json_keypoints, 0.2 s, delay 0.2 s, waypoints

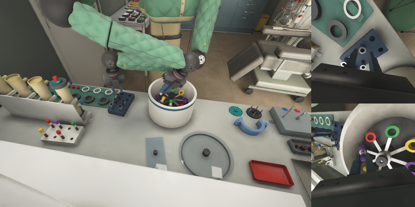R 562 -99 924, -14 -48 -87, -10 88 -47, 15. L 461 -365 852, 0 0 -100, -26 97 0, 32. Base. Camera 1141 -199 1429, -69 7 -72, 9 100 1
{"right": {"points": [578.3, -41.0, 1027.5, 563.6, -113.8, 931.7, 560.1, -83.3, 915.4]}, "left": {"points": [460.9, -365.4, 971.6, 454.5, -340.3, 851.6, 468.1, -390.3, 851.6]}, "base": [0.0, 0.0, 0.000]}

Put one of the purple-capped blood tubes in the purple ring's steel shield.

{"right": {"points": [575.1, -54.1, 1005.9, 559.2, -120.2, 906.5, 557.2, -102.6, 897.2]}, "left": {"points": [461.1, -366.6, 957.9, 454.7, -341.4, 838.0, 468.2, -391.3, 837.9]}, "base": [-0.2, -0.7, -0.001]}
